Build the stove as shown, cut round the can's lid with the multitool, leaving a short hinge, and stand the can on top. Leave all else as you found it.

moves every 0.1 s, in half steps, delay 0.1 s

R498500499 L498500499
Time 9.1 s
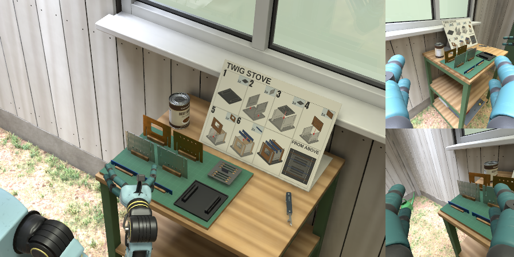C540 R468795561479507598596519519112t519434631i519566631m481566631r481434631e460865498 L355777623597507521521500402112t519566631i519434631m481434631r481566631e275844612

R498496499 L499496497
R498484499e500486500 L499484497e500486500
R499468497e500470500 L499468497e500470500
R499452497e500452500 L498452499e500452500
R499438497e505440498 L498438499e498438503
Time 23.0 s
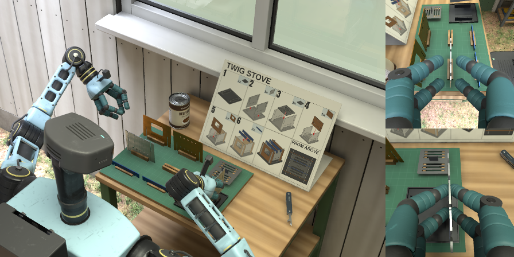C540 R527820572542567561583499444000t519494630i519505631m481506631r481494630e548815485 L453801638567561459445505417015t519516631i519485631m481485631r481515631e387796595

R501520494t500519489r500530478e508486498
R502524497e510488494
R501524498e509490492
R503518499e510488494
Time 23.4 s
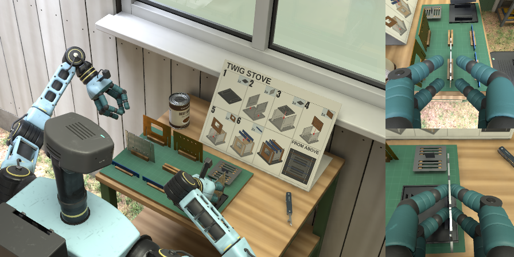C540 R527823572545566560582497442000t519494630i519505631m481506631r481494630e549813484 L453801638567561459445505417015t519516631i519485631m481485631r481515631e387796595

R502510501e510484499
R502504501e512482500
R501504498503500499500e510484499
R499502497504500498500e512484495
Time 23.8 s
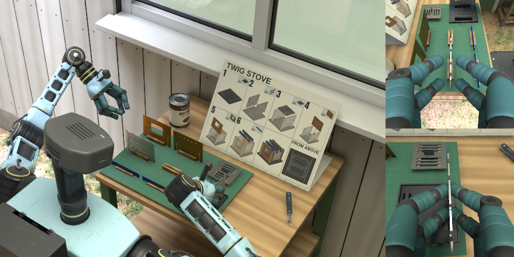C540 R527825572545566560582497442000t519494630i519505631m481506631r481494630e551811484 L453801638567561459445505417015t519516631i519485631m481485631r481515631e387796595

R498504495506500497500e508488493
R498504495506500497500e509486492
R497506494506500497500e508488493
R498504495
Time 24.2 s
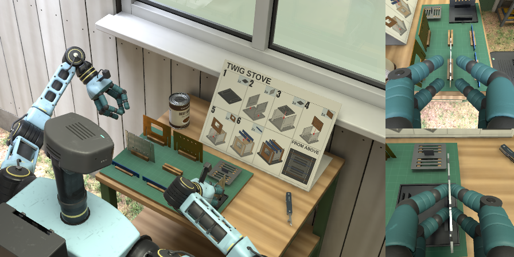C540 R527825572546564562581498442000t519494630i519505631m481506631r481494630e552809483 L453801638567561459445505417015t519516631i519485631m481485631r481515631e387796595

hold
R499502497501500498500
hold
R501500498
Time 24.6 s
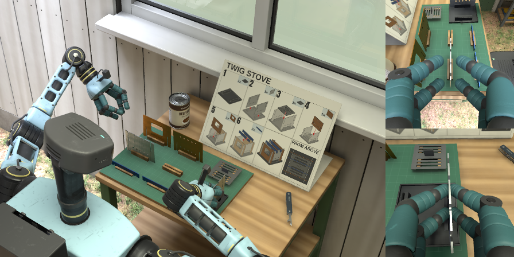C540 R527826572547562563581498442000t519494630i519505631m481506631r481494630e553808483 L453801638567561459445505417015t519516631i519485631m481485631r481515631e387796595

hold
Rt500515493i500475485m500474484r500524485 Lt500503500i500497500m500497500r500503500
Rt500505498i500491496m500491496r500509496
Rt500499500i500501500m500501500r500499500 Lt500502500
Rt500497500i500503500m500503500r500497500
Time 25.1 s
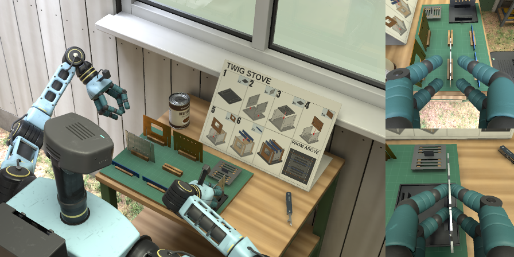C540 R527826571547562563581497442000t519493630i519507631m481507631r481493631e553808483 L453801638567561459445505417020t519518631i519482631m481482631r481518631e387796595

Rt500495500i500505500m500505500r500495500
Rt500492500i500509500m500509500r500492500
Rt500493500i500508500m500508500
Rt500496501i500505500m500505500
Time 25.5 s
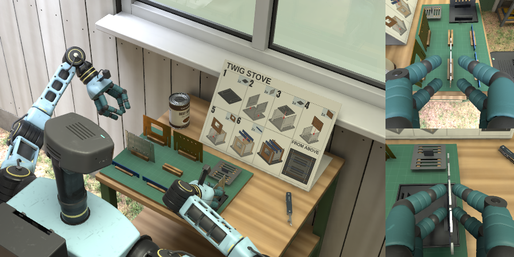C540 R527826572547562563581497442012t519486630i519514631m481514631r481486631e553808483 L453801638567561459445505417020t519518631i519482631m481482631r481518631e387796595

R499494497r500498500 L503502495
R499474497e511470509 L518514485
R499450497e519446515 L536532472
R501426498e522424522 L551554462
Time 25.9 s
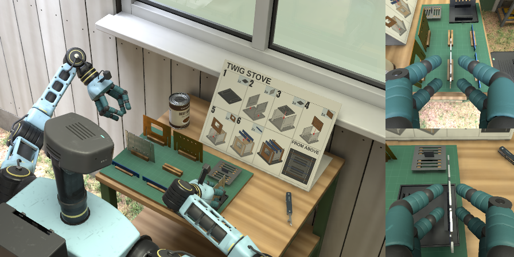C540 R527823572547562563581497442015t519484631i519516631m481516631r481484631e554805484 L455803637567562459445505417020t519518631i519482631m481482631r481518631e387797595

R501418498498496499500e523416516 L556568458
R508426498493482501500e522424494 L548576465498500499500
R515442497485468498500 L533576475
R521464496479454497500 L522572482
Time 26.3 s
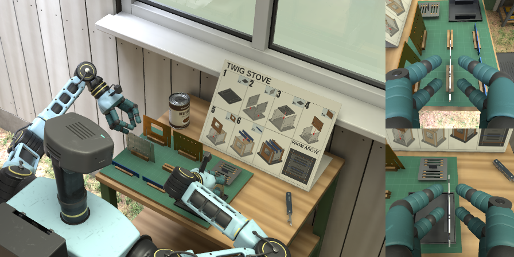C540 R528811572541565564587494451015t519484631i519516631m481516631r481484631e558793484 L463816631567561458445504417020t519518631i519482631m481482631r481518631e387804592

R525478496476446498500 L516566488
R525486496474442497500 L510554490
R527490497474442497500 L508540493
R527492497474442497500 L504524493
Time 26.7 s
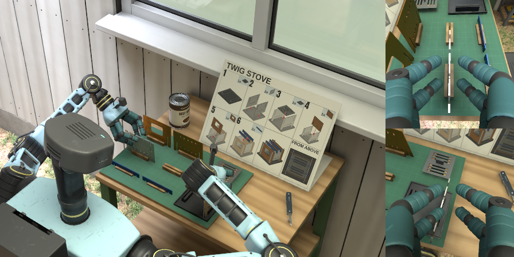C540 R532809572522573564597487481015t519484631i519516631m481516631r481484631e561788476 L465825630567561458445504417020t519518631i519482631m481482631r481518631e387808591

R526492499474442497500
R526492499474442497500
R524492498474442497500
R524492498474442497500
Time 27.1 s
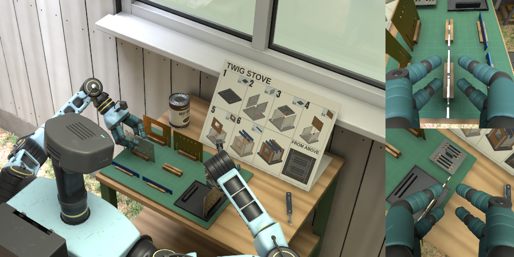C540 R536808571505582557598485514015t519484631i519516631m481516631r481484631e562785472 L466826630567561458445504417020t519518631i519482631m481482631r481518631e387809590

R523494499473442499500
R525492500474442497500
R525492500474442497500
R523494499474440497500
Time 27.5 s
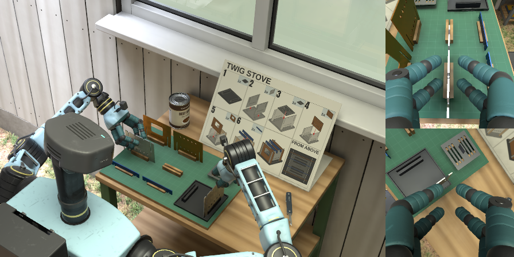C540 R539808571492589545590487542015t519484631i519516631m481516631r481484631e561784476 L466826630567561458445504417020t519518631i519482631m481482631r481518631e387809590

R523494499474442497500
R523494499474442497500
R522494501474442497500
R521494500477448496500
